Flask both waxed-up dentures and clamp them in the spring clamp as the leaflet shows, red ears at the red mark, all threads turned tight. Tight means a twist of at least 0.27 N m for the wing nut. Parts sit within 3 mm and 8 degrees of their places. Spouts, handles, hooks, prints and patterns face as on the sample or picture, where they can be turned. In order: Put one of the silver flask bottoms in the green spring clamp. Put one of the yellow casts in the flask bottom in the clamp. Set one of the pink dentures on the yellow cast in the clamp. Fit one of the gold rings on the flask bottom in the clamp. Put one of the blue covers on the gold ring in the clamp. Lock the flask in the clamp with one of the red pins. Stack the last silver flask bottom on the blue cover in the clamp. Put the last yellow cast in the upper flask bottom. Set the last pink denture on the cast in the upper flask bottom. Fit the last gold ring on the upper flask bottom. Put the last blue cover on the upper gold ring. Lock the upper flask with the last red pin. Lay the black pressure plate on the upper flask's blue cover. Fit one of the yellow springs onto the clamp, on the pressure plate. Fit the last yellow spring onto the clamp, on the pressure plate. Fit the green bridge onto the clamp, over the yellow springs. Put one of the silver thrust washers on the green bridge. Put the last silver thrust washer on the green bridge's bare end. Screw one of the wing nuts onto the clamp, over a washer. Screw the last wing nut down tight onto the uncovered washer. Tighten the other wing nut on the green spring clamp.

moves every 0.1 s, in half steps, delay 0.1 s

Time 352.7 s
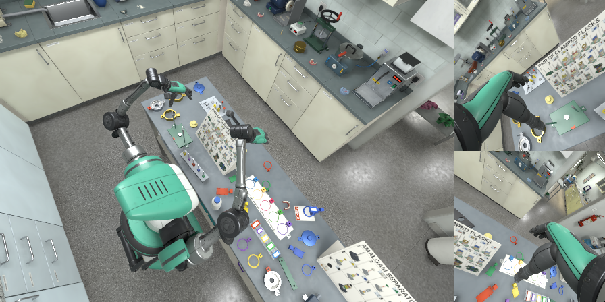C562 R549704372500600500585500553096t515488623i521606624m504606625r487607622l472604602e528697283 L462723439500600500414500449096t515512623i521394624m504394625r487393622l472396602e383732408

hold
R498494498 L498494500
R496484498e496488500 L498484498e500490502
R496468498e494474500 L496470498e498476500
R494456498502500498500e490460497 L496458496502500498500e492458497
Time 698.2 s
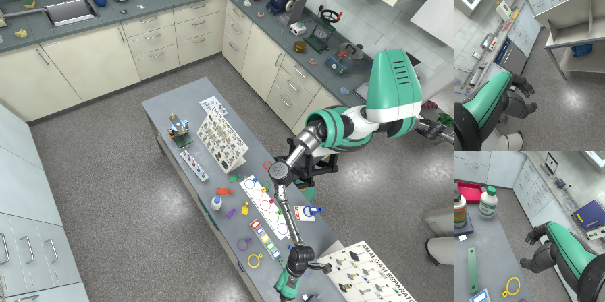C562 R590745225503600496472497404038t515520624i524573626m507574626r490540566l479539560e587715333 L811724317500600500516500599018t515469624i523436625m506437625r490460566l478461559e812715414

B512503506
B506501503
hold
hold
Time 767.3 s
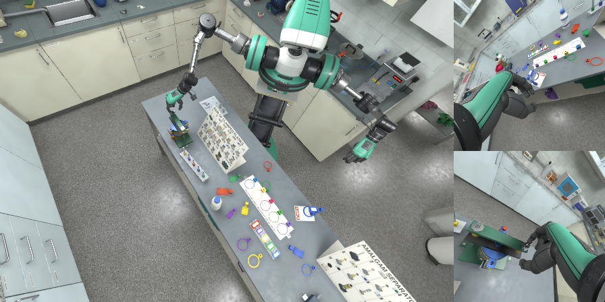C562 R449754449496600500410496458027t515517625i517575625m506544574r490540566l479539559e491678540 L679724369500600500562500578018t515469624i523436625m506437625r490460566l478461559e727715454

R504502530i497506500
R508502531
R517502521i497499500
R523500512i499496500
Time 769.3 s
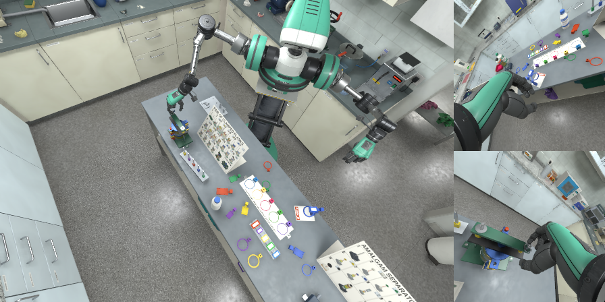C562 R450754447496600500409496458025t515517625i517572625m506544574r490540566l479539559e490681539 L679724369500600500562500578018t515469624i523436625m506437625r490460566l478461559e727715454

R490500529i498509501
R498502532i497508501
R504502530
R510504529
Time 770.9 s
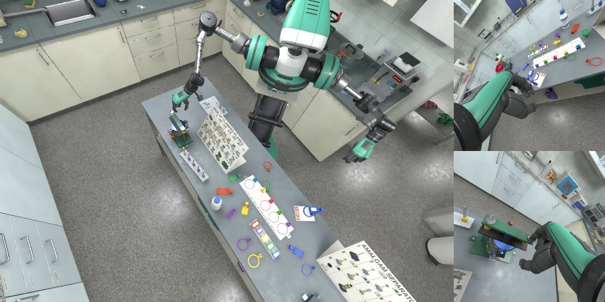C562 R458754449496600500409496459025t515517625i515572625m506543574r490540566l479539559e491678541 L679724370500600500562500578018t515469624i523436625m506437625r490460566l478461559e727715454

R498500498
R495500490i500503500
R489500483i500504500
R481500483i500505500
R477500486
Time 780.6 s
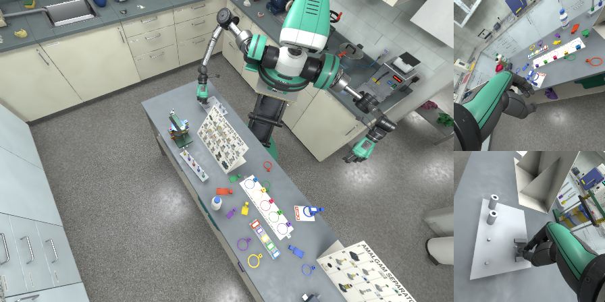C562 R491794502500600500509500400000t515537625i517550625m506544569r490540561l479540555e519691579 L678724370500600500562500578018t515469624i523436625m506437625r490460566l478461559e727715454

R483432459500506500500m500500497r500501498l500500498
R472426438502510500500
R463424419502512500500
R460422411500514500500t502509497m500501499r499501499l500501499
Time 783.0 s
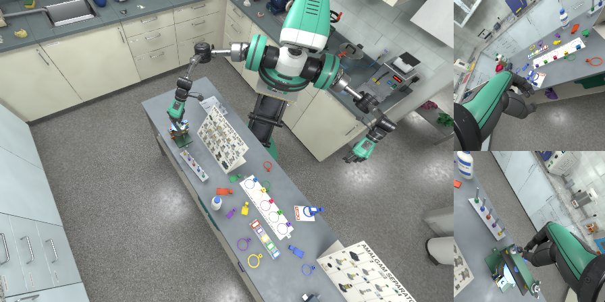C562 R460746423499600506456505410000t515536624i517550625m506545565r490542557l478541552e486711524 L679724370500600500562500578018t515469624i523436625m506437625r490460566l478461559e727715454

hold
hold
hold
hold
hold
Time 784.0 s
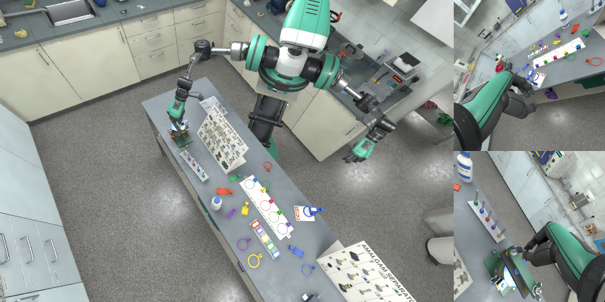C562 R460747422498600500457499410000t516536625i517551625m506545565r490542557l478541552e486707528 L678724370500600500562500578018t515469624i523436625m506437625r490460566l478461559e727715454

R500500498
hold
R498498498498500500500
R500500500
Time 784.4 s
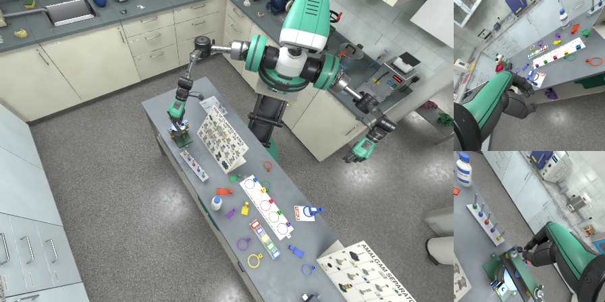C562 R460747422498600496457496410000t516536625i517551625m506545565r490542557l478541552e486705529 L678724369500600500562500578018t515469624i523436625m506437625r490460566l478461559e727715453

hold
hold
hold
R500504500
R498508502e502514500
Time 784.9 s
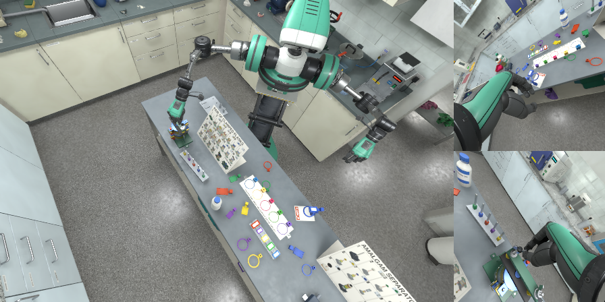C562 R460747422498600496456495410000t516536625i517551625m506545565r490542557l478541552e486705529 L678724370500600500562500578018t515469624i523436625m506437625r490460566l478461559e727715453

R498512504e502516500
R498512504e502516500
R500512502e502518498
R500510500e502516498
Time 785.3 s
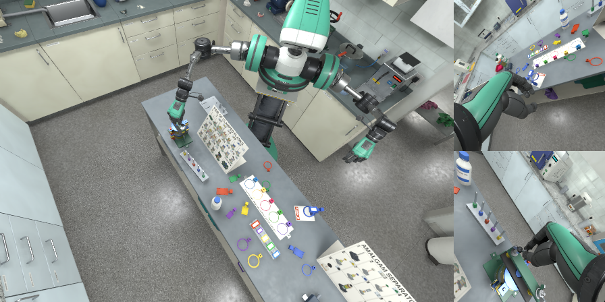C562 R459749422498600496456496410000t516536625i517551625m506545565r490542557l478541552e486709529 L678724370500600500562500578018t515469624i523436625m506437625r490460566l478461559e727715454

R500512498e502514498
R500514500e502514498
R502498500e500496502
hold
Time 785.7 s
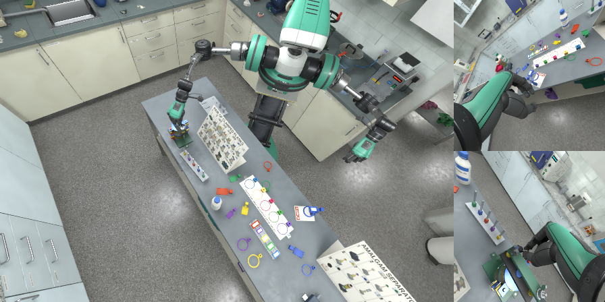C562 R459751423498600496456495410000t515537624i517551625m506545565r490542557l478541552e487711529 L678724370500600500562500578018t515469624i523436625m506437625r490460566l478461559e727715454

R502498498
hold
hold
hold
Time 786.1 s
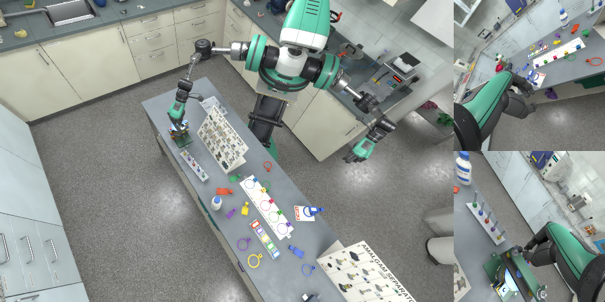C562 R459750422498600496457496410000t515537624i517551625m506545565r490542557l478541552e486710529 L679724370500600500562500578018t515469624i523436625m506437625r490460566l478461559e727715454

R500498500
R500496498
hold
R500500498
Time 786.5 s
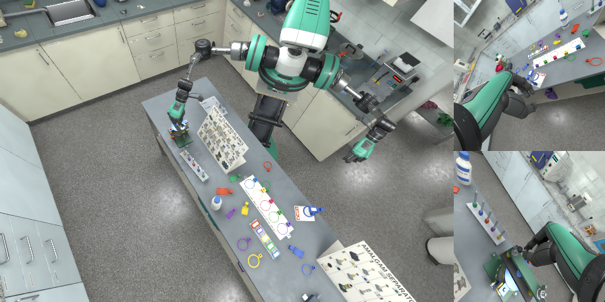C562 R459750422498600496457496410000t516537624i517551625m506545565r490542557l478541552e486710529 L678724370500600500562500578018t515469624i523436625m506437625r490460566l478461559e727715454

R500504500
R500508500500500498500
R500510500
R500512500
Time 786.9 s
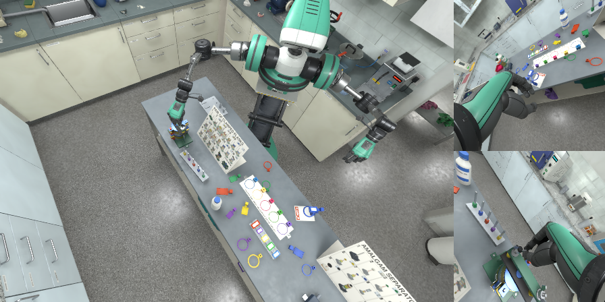C562 R459750422498600496456496410000t516537624i517551625m506545565r490542557l478541552e486710529 L679724370500600500562500578018t515469624i523436625m506437625r490460566l478461559e727715454

R500500500
hold
hold
hold
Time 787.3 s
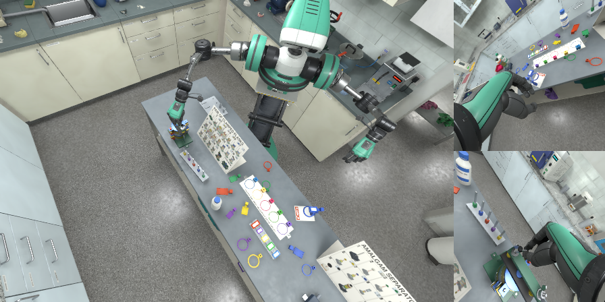C562 R459750422499600496456496410000t516537624i517551625m506545565r490542557l478541552e486710529 L679724370500600500562500578018t515469624i523436625m506437625r490460566l478461559e727715454

hold
hold
R502494500500500504500
R504490500500500506500
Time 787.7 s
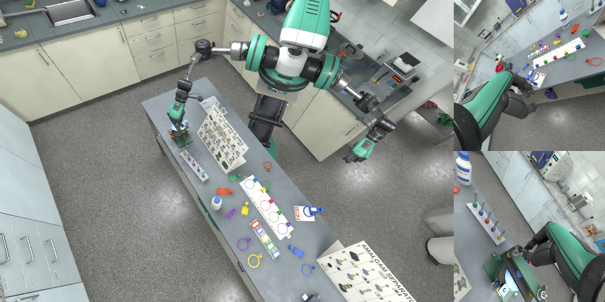C562 R459750422499600496456496410000t516537624i517551625m506545565r490542557l478541552e486710529 L679724370500600500562500578018t515469624i523436625m506437625r490460566l478461559e727715454

R504490500499500508500
R504492502499500510500
R504494502499500512500
R504496502499500510500
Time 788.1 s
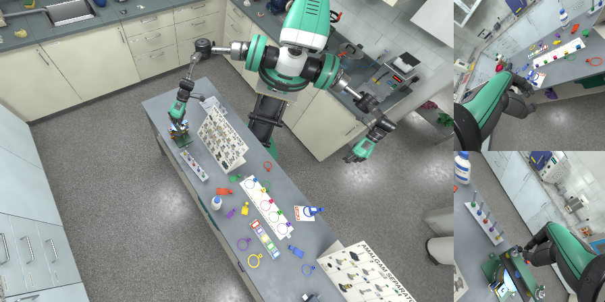C562 R460749422493600496457493410000t516537624i517551625m506545565r490542557l478541552e486709530 L679724370500600500562500578018t515469624i523436625m506437625r490460566l478461559e727715454

R502496500
hold
hold
hold
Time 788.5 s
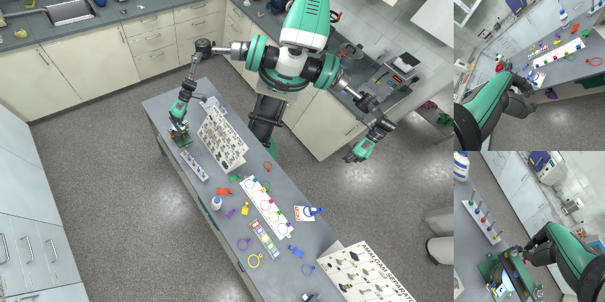C562 R460748422489599496457491410000t516537624i517551625m506545565r490542557l478541552e487710530 L678724370500600500562500578018t515469624i523436625m506437625r490460566l478461559e727715454

R498500500498500498500
R496502500494500496500
R496504500
hold
hold
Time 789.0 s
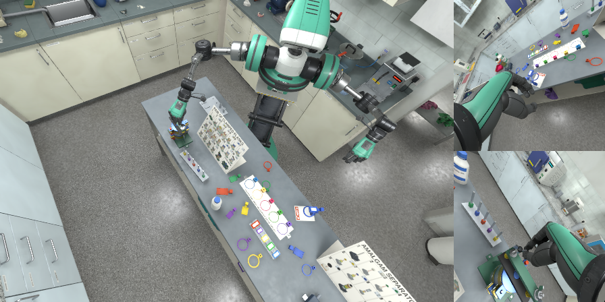C562 R459748422491599493457490410000t516537624i517551625m506545565r490542557l478541552e487712531 L678724370500600500562500578018t515469624i523436625m506437625r490460566l478461559e727715454

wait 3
R502502500
hold
R500504500
R500504500
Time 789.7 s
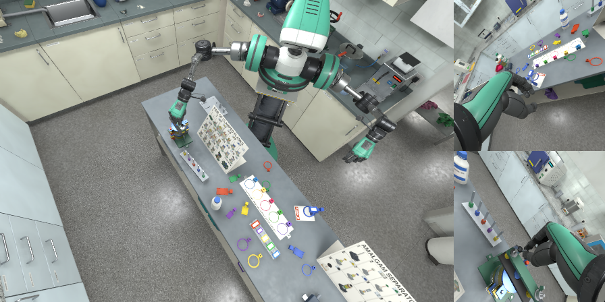C562 R459749422491599493457490410000t516537624i517551625m506545565r490542557l478541552e487712531 L678724370500600500562500578018t515469624i523436625m506437625r490460566l478461559e727715454

R500506500
R500506500
R500506502
R500508502
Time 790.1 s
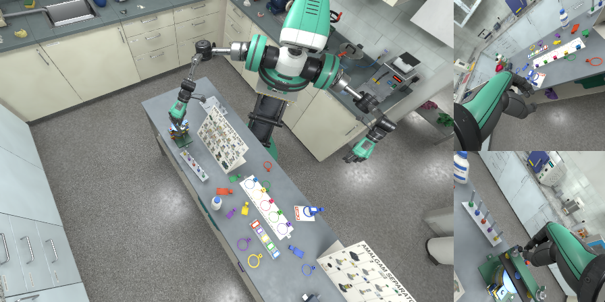C562 R459750422490599493457490410000t516537624i517551625m506545565r490542557l478541552e487712531 L678724370500600500562500578018t515469624i523436625m506437625r490460566l478461559e727715454

R500498500
hold
hold
hold
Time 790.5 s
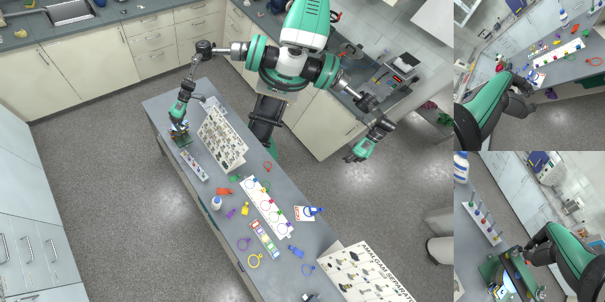C562 R459750422491599493457490410000t516537624i517551626m506545565r490542557l478541552e487713531 L679724370500600500562500578018t515469624i523436625m506437625r490460566l478461559e727715454

hold
hold
R500500500
R498500500
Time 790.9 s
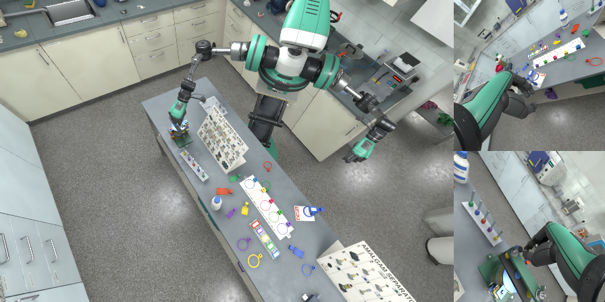C562 R459750422491599493457490410000t516537624i517551626m506545565r490542557l478541552e487713531 L678724370500600500562500578018t515469624i523436625m506437625r490460566l478461559e727715454

hold
R500500502
R502500504
R504500502
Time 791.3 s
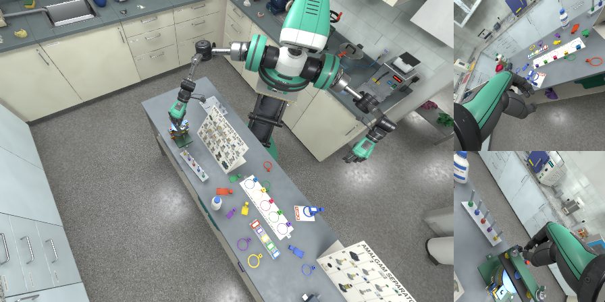C562 R459750422491599493457490410000t516537624i517551626m506545565r490542557l478541552e487713531 L678724370500600500562500578018t515469624i523436625m506437625r490460566l478461559e727715454

R504500500
hold
R502500498i500496498
R500500498
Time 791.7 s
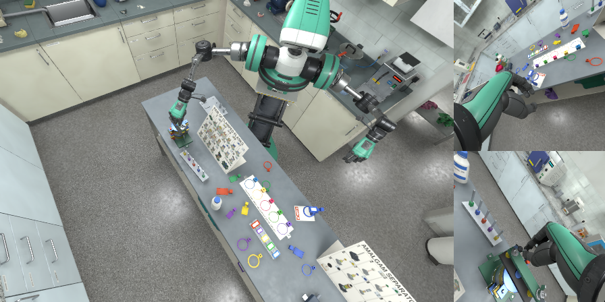C562 R460750423490599493457490410000t516537624i517551626m506545565r490542557l478541552e487713531 L678724370500600500562500578018t515469624i523436625m506437625r490460566l478461559e727715454

hold
R498500500
hold
R500502502
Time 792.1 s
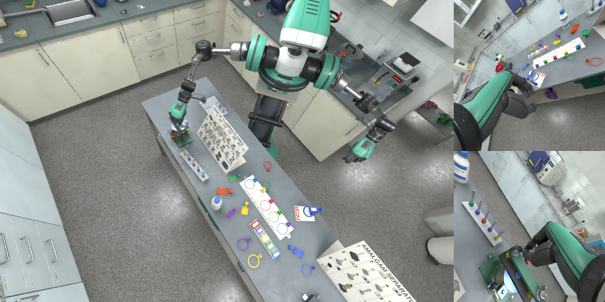C562 R459750422491599493457490410000t516537624i517551625m506545565r490542557l478541552e487713531 L678724370500600500562500578018t515469624i523436625m506437625r490460566l478461559e727715454

R500504502
R500506500
R500506500
R500506500
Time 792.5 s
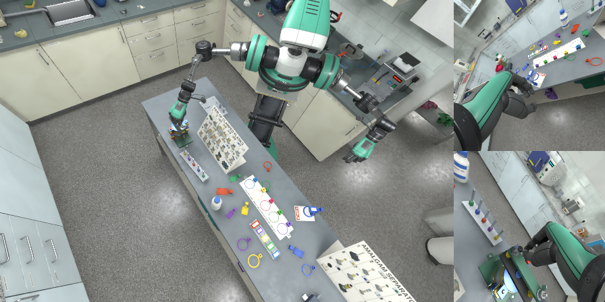C562 R459751422491599493457490410000t516537624i517551625m506545565r490542557l478541552e488713531 L678724370500600500562500578018t515469624i523436625m506437625r490460566l478461559e727715454

R500508500
R500508500
R500506500
hold
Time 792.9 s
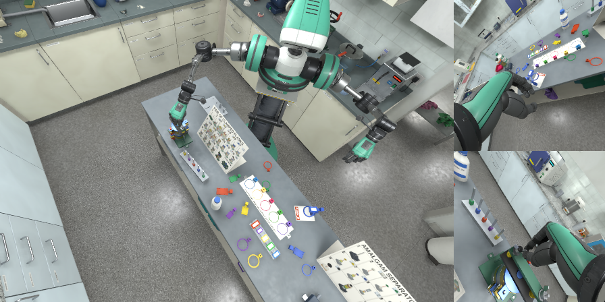C562 R459753422491599493457490410000t516537624i517551625m506545565r490542557l478541552e488714531 L678724370500600500562500578018t515469624i523436625m506437625r490460566l478461559e727715454

hold
hold
R500500500
R500502500
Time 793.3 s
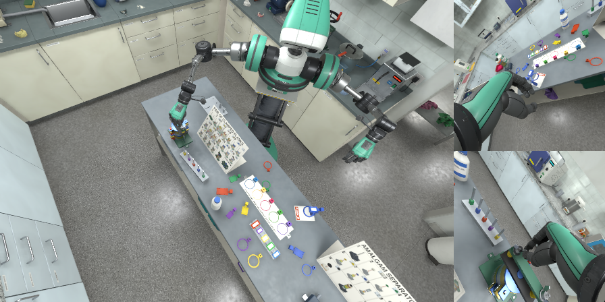C562 R459753422491599493457490410000t516537624i517551625m506545565r490542557l478541552e488714531 L678724370500600500562500578018t515469624i523436625m506437625r490460566l478461559e727715454

R500500500
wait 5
R502498500
R504498502t501504499i500499500
R504498504t500499500i500501500
R505500510
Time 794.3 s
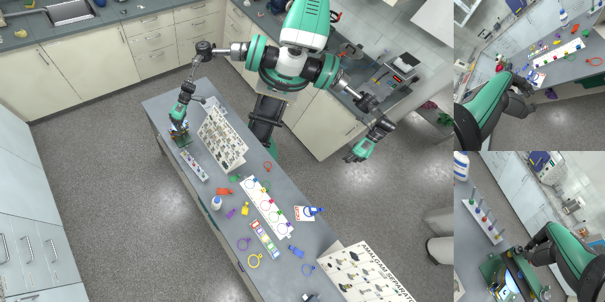C562 R459753422491599493457490410000t515537624i517552626m506545565r490542557l478541552e488714531 L678724369500600500562500578018t515469624i523436625m506437625r490460566l478461559e727715454

R505500516t500498500i500501500
R508500525t500497500i500501500
R512500531t500496500i499503501
R516502531t500491500i498513500m500499504r500500502l500500502
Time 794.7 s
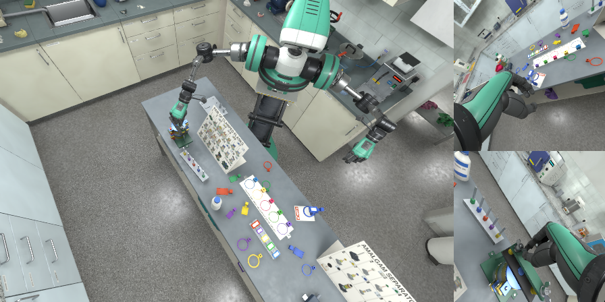C562 R460753425490599493457489410000t516535624i516554626m506545565r490542557l478541552e489718533 L679724369500600500562500578018t515469624i523436625m506437625r490460566l478461559e727715454

R520502527t500487500i498519498m500500506l500500503
R525502520t500484500i500523494m500498505r500499506l500499503
R529500512t499486500i500523494m500499504r500500504l500500503
R532498502t500493500i501516496m500500504r500500503l501498503
